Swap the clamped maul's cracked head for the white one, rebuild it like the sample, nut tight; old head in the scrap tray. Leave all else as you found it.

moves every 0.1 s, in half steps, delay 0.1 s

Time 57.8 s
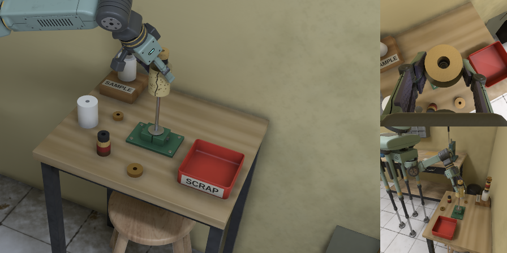C539 R499663508543582538566500425055e387640494

R500414500
R501418498e523476493
R505428496e533496504
R515452491500502500500e535500505
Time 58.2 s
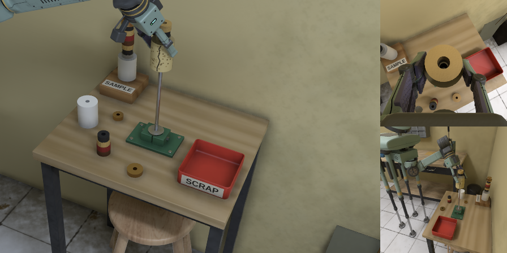C539 R499646508543582538566500425055e392635493

R526482481500504500500
R535508470501506498500
R540526466501508498500
R542540467500510500500
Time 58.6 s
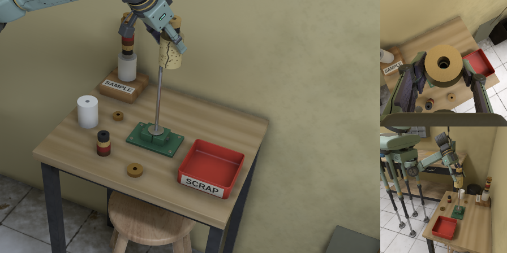C539 R506646503545582536563500422055e398635493

R538544469500508500500
R535544470500508500500
R535544470500508500500
R535544470500508500500
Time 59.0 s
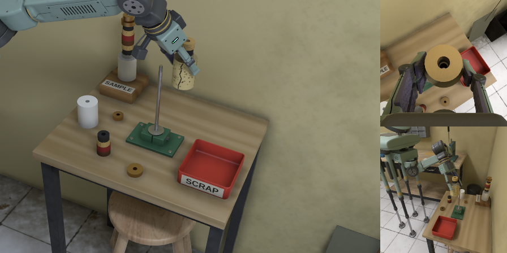C539 R515657496546582533558501418055e404638495

R534546472500508500500
R531546472498508499500
R534548472498508499500
R531548472500506500500
